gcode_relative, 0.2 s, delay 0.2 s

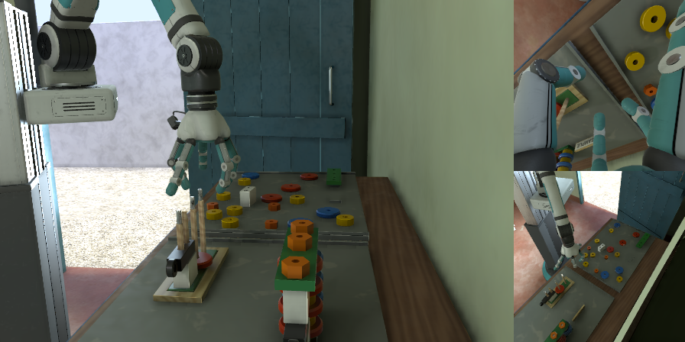R 342 -404 127, 0 -1 -100, 92 -39 0, 66, tips 0 -41 146, 112 -36 130, 24 33 146, -24 33 146, -112 -36 130. Base. Camera 213 -1340 358, 24 95 -22, 97 -25 -3

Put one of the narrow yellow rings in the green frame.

G91 G1 X13.5 Y45.6 Z-10.8 A0.0 B0.0 C0.0 S66.6
